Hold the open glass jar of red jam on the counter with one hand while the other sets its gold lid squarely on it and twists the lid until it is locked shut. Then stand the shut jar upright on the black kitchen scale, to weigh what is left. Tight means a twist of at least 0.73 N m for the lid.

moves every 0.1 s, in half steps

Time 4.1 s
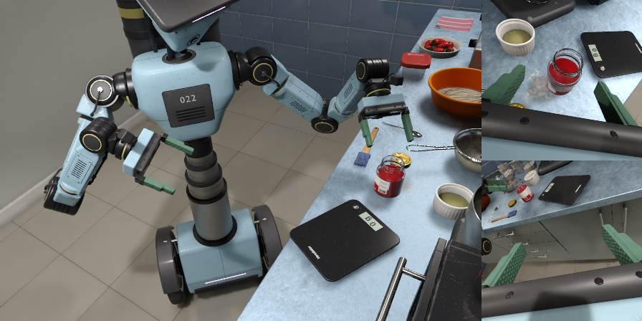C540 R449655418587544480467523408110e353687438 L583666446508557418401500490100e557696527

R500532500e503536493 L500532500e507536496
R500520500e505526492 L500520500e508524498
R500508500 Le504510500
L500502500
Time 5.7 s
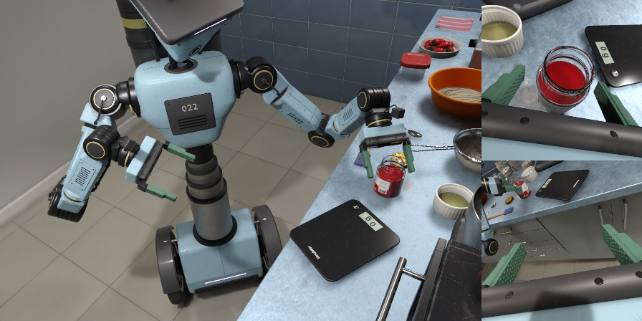C540 R449659418587544480467523408110e354692437 L582680432508558419401500490100e554705519

hold
L500500500
hold
L500500500500500500460
L500500500500500500460
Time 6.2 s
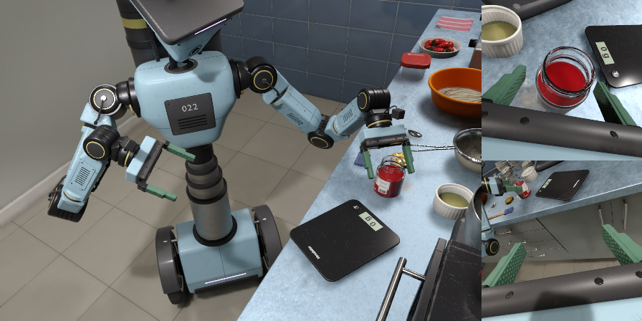C540 R449659418587544480467523408110e354692437 L582680431508558419401500490091e554705518

L500500500500500500460
L500500500500500500460
L500500500500500500490
L500500500500500500490
L500498500500500500490
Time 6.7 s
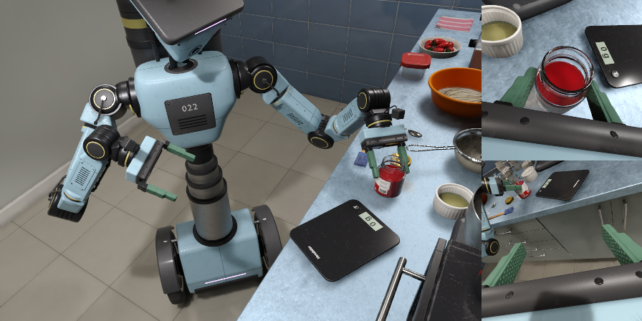C540 R449659418587544480467523408110e354692437 L582680431508558419401500490071e554705518

L498490501
L496476500
L493454500497502499500
L491438501497504499500e521476464
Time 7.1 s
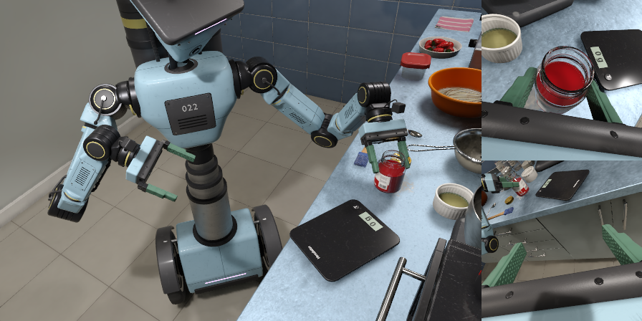C540 R449659418587544480467523408110e354692437 L581674432508558419400500491071e556703517

L488430503499506498500e516476441
L479432501500508500500e508478432
L463448501498514501500e504484449
L448468503498520501500e498494469
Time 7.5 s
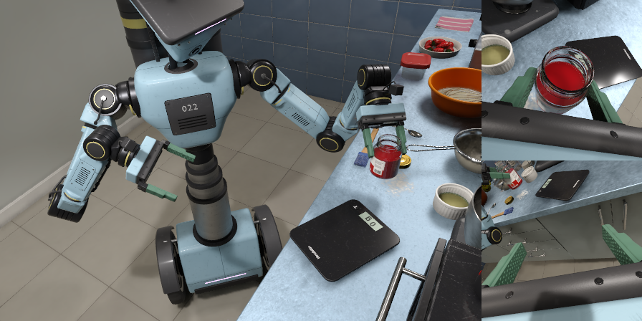C540 R449659418587544480467523408110e354692437 L575662432501558418400500499071e559698505

L431490506500526500500e494504490
L420502506499532498500e495508508
L424516506498530501500e493516523
L438526505498524501500e494516536
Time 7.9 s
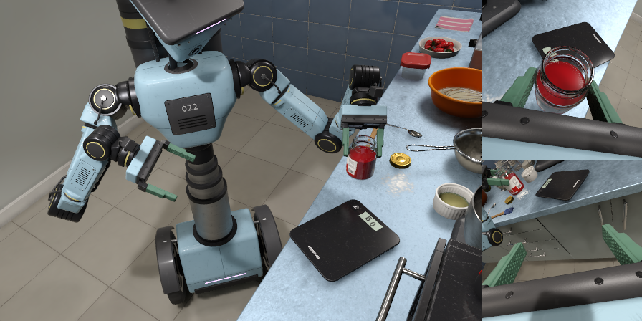C540 R449659418587544480467523408110e354692437 L559664433484557420402500520071e558700505

L455540503500516500500e485524537
L470548504500510500500e473534528
L479552503e466538525
L485550502500502500500
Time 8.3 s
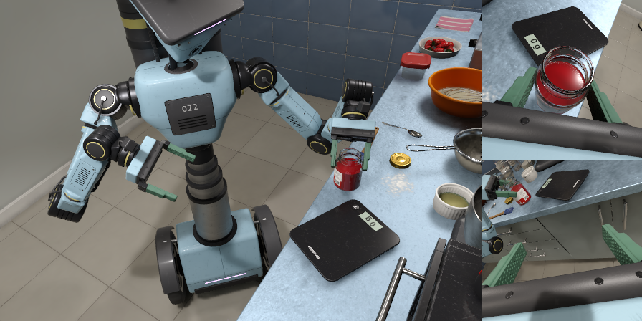C540 R449659418587544480467523408110e354692437 L553674434479558421404500526071e553706512

L489542502500502500500
L493530500
L496518500
L498510501
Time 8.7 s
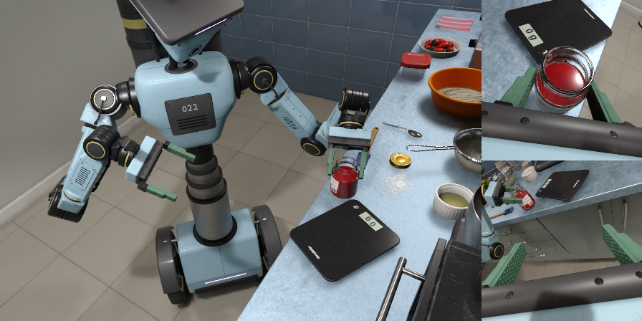C540 R449659418587544480467523408110e354692436 L552680434478557421404501527071e548711515

hold
hold
hold
R500500500500500500494 L500506500500500500515
hold
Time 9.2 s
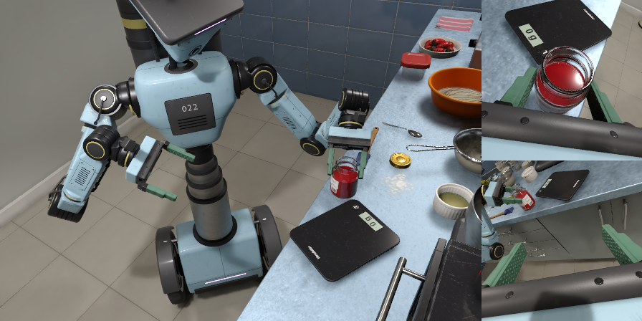C540 R449659418587544480467523408104e354692437 L552680434478557421404501527071e547711516

hold
hold
R505500501 L501496506
R515502502499498498500 L504488514502502499500
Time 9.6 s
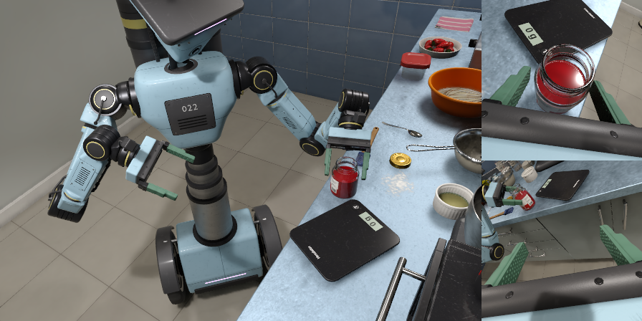C540 R449659418587544480467523408104e354692436 L552681434478557421404500527086e547711516

R532504507497496499500 L508474525503504498500
R551508511495496499500 L513458541505504497500e545464520
R568508515493494497500 L518452550509506495500e564444545
R576510518495494496500 L525458550511510491500e572428557
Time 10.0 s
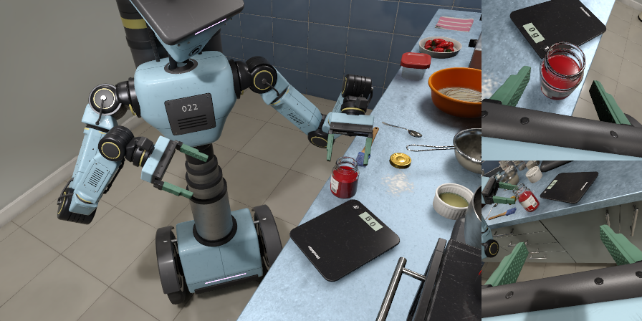C540 R460661420589542481471520407104e363694435 L554673442477561424405502530086e556704521

R579512518493494497500 L533470539514514489500e564424553
R580512517493492497500 L539484526520518486500e557422540
R580510517493492497500 L544496515520520483500e549424527
R579512518493494497500 L547502512522520482500
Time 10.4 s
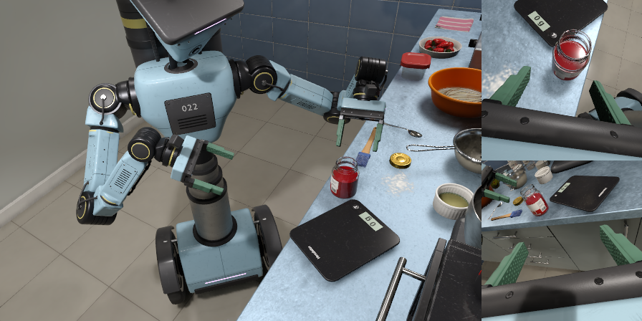C540 R477663424590540484476517404104e377696433 L563669448475573436410507543086e569687530

R579510518493494497500 L548504511524522481500
R580510517493492497500 L551504511522522482500
R580510517493492497500 L549504512522520482500
R579512518493494497500 L549502512524520481500
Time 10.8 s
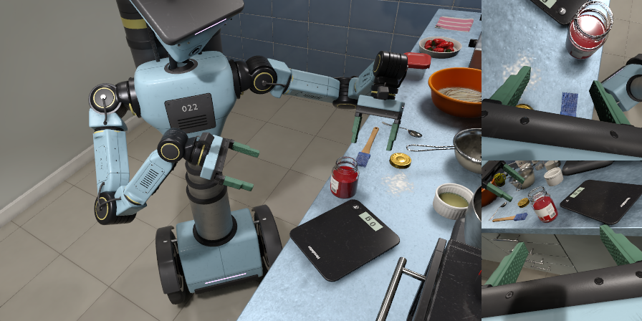C540 R493666428592537487481513403104e390697434 L572670451476584452418509556086e575673530

R579512518494494494500 L551502511524522481500
R580512517494492494500 L551502511524522481500
R580512517493492497500 L551502511524520481500
R579510518493494497500 L551502511522520482500
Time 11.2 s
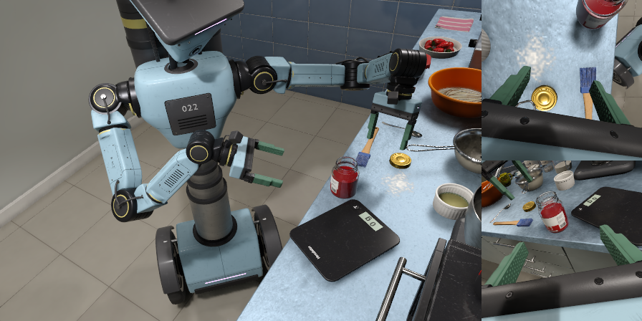C540 R513669432594534491488508401104e403696436 L584671454484595474431508572086e580656530

R578510516493494497500 L551504511522520482500
R578514514493492497500 L553506510521520480500
R575516509492492495500 L549516512520518483500
R570516504494494494500 L545530513519516484500
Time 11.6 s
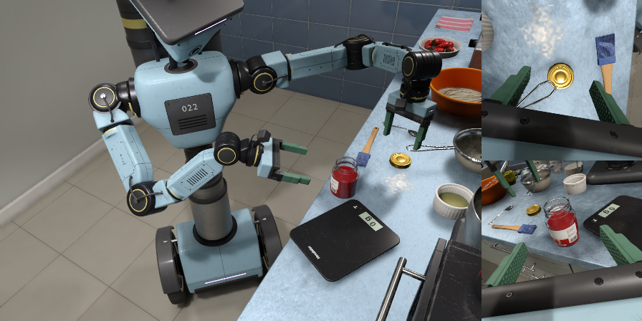C540 R530672435595531495493503400104e414694439 L595672456494599492443503582086e580637530

R557516501495494496500 L537536511513514487500
R537512499 L524532509509510492500
R520506498497498499500 L513522506
L505510501
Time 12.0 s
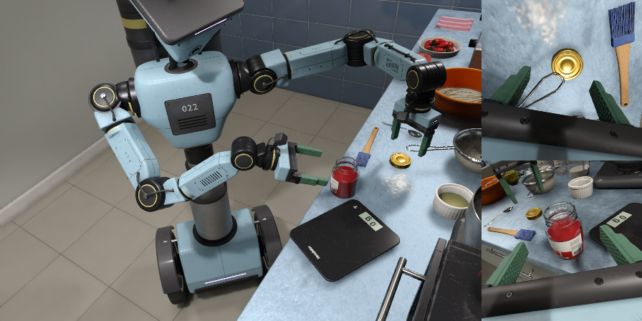C540 R538674435596529497496500400104e420691440 L601679458499600500450499587086e580634529

hold
R500500500 L497500499502500499500
hold
L500500500
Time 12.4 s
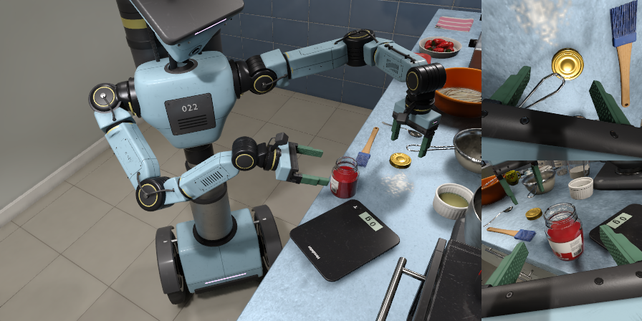C540 R539674435596529497497500400104e420691440 L601680458500600501450499587086e580633529

Re494490490
Re486470469
Re480456456
Re480450456
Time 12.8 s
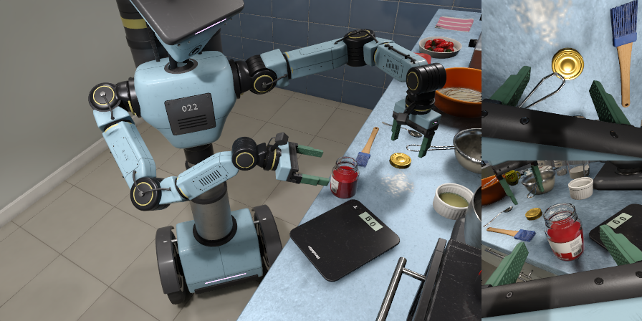C540 R539674435596529496496499400104e417686435 L601680458500600501450499587086e580634529

Re484446461
R500502500501500502500e488450468
R504508500e497470483 L498504501500506500500
R513512499 L498510501500516500500
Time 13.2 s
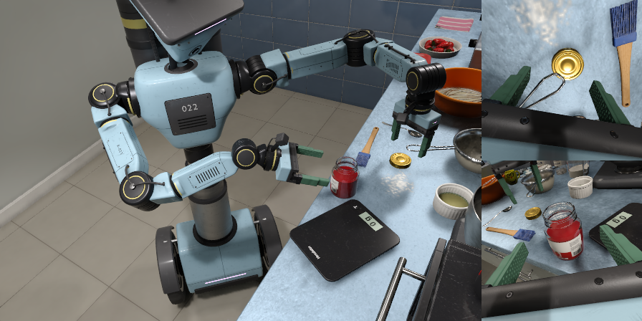C540 R539675435595529496496500400104e415677428 L601680458500600501451499587086e580634529

R523518500 L498518504498526501500
R531522498 L496522505498532501500
R534526498 L498524504500536500500
R534526498502500499500 L499524505500536500500
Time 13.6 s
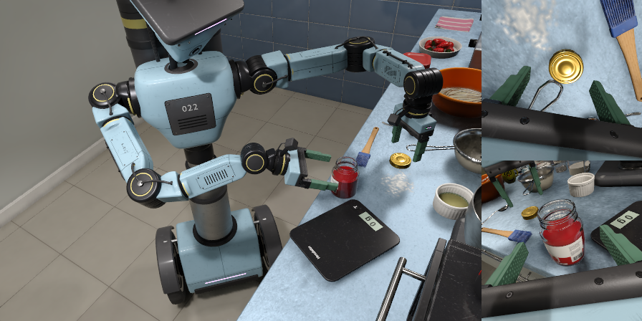C540 R546679435595530497497500400104e420677431 L601684459500600500472500596086e580640530

R533526497 L496524505500536500500
R533524497 L496526505500538500500
R527520498 L496526505500538500500
R522516498 L496524505500536500500
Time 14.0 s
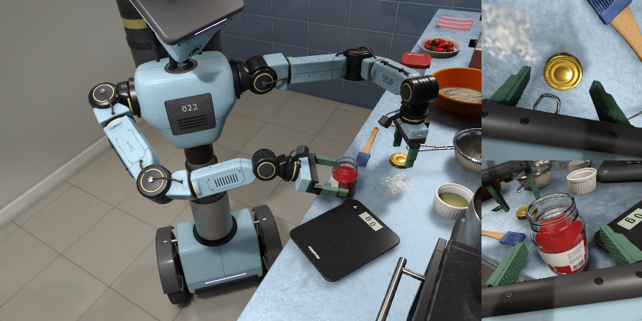C540 R552685435596529497497501400104e426677434 L600689460500600500500500600086e580650531

R520512498 L496524505500532500500
R518508499 L498526504500526500500
R513506499 L499520503500518500500
R509504499 L500514500500512500500
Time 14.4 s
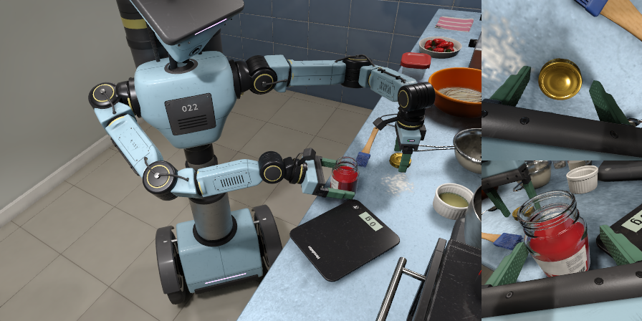C540 R556687434596529497497501400104e429676436 L599694461500600500520500598086e580656531

hold
L500502500
hold
R500500500
R500500500500500500460 L500500500500500500460
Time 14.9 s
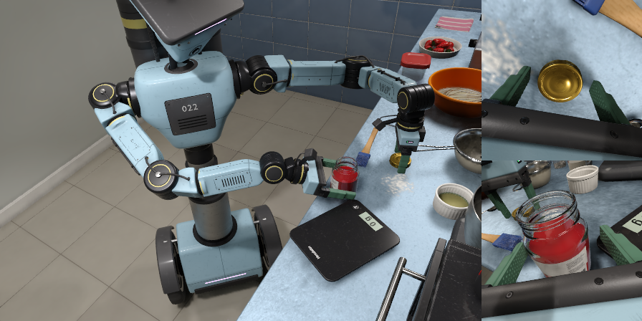C540 R557687434596529497497501400104e430675437 L599695461500600500523500597086e580656531

R500500500500500500460 L500500500500500500460
R500500500500500500460 L500500500500500500460
R500500500500500500460 L500500500500500500460
R500500500500500500460 L500500500500500500490
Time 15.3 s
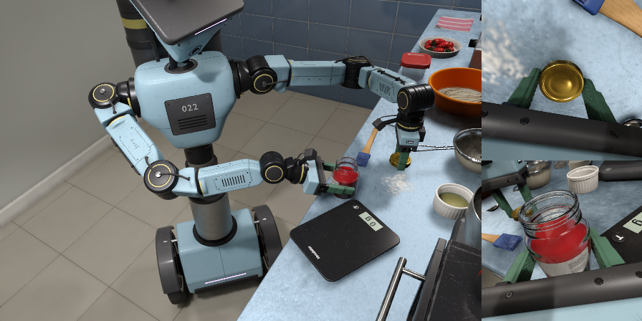C540 R557687434596529497497500400071e430676437 L599695461500600500523500597060e580656531

R500500500500500500490 L500500500500500500490
R500500500500500500490 L500500500500500500490
R500500500500500500490 L496494498
L490486495500496500500
L475478485500490500500
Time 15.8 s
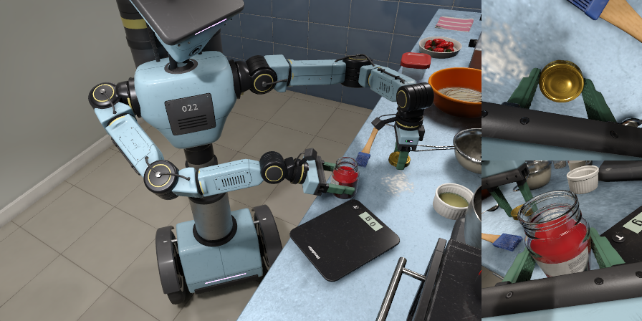C540 R557687434596529497497500400071e430676437 L598693460500600500521500598060e580655531

L458472476500484500500
L445462467499476498500e500374493
L439456464500468500500
L436446464499466503500
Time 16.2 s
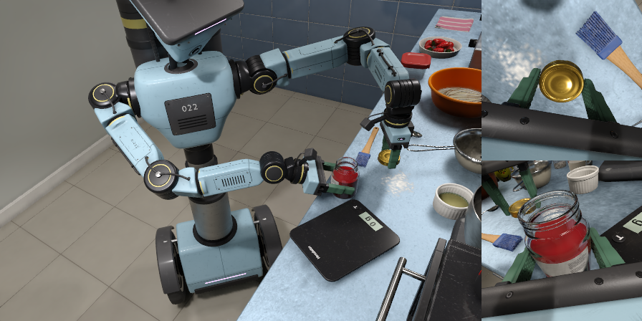C540 R557687434596529497497500400071e430676437 L586685453501600501501499600060e580632528

L440436466498466501500
L444430468498466501500
L442430469499466503500
L445430470501466502500
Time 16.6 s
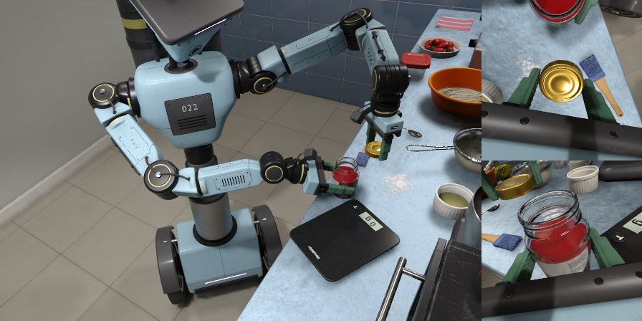C540 R557687434596529497497500400071e430676437 L574670447500600500476500597060e575616522

L445432470500466500500
L442444469500466500500
L442458469498466501500
L445478470498466501500
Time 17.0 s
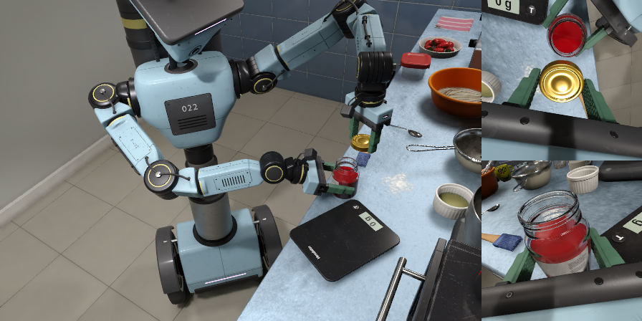C540 R557687434596529497497500400071e430676437 L561659440501600500451500587060e569603515

L450494474500470500500
L463502480501478502500
L478504487499486503500
L492504495498494501500
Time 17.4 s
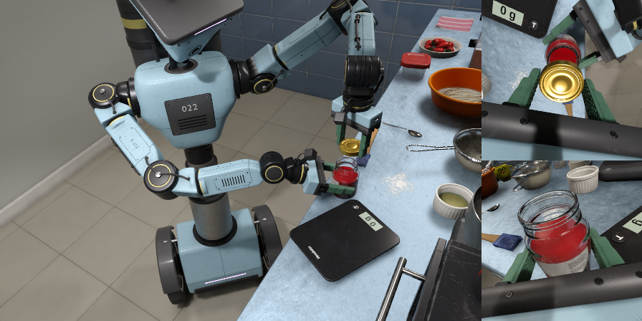C540 R557687434596529497497500400071e430676437 L555659437500600500439500579060e565598510

hold
hold
L500502500
L497510499
L495522496
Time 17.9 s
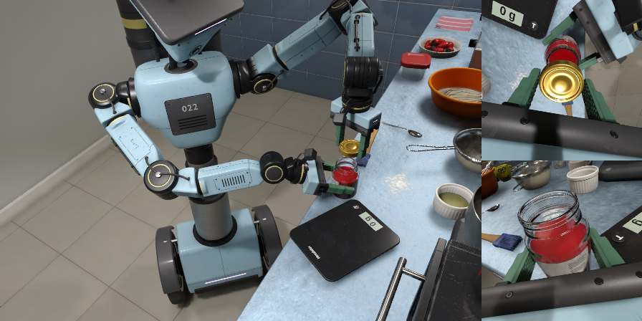C540 R557687434596529497497500400071e429676437 L554660437500600500439500579060e565598510

L493534492
L491540493
L492532495
L496518498
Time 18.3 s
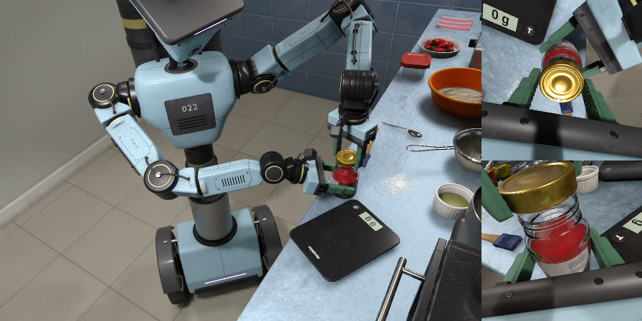C540 R557687434596529497497500400071e429676437 L553668435500600500439500579060e565599507

hold
L500502500
hold
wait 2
L499502498
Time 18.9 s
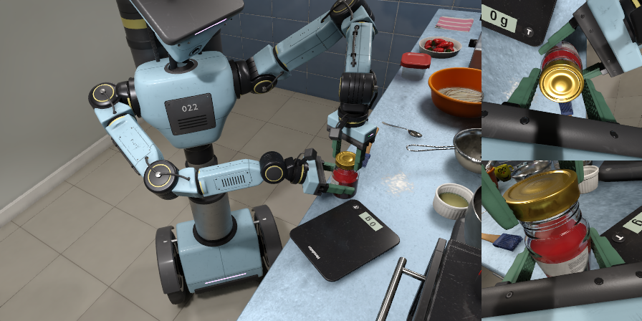C540 R557687434596529497497500400071e429676437 L552669435500600500439500579060e565600507

L499508498
L500510500
L500512500
L500512500
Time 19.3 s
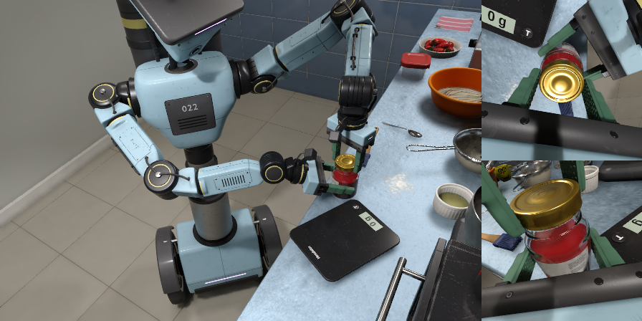C540 R557687434596529497497500400071e429676437 L552671435500600500439500579060e566600507

L500508500
hold
hold
L500502500500514500500
L500504500500534500500
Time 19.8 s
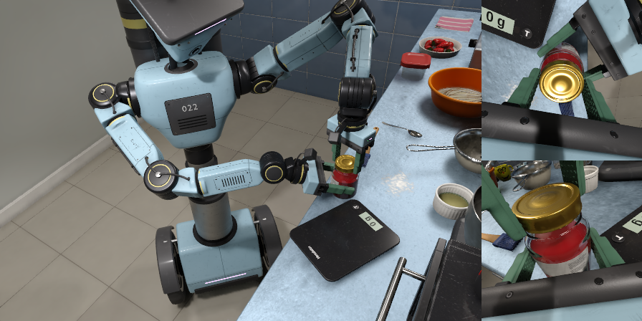C540 R557687434596529497497500400071e430676437 L552672435500600500442500582060e566601507

L500504500500566500500
L500506500500594500500
L501506502500606500500
L501506502500608500500
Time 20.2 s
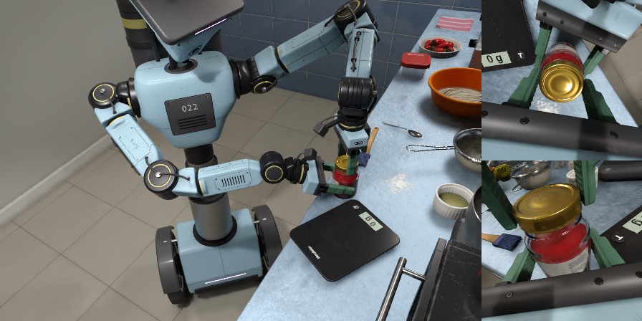C540 R557687434596529497496500400071e430676437 L552672435500600500500500600060e569605507

L501506502500608500500
L501506502500610500500
L501506502500610500500
L501506502500608500500
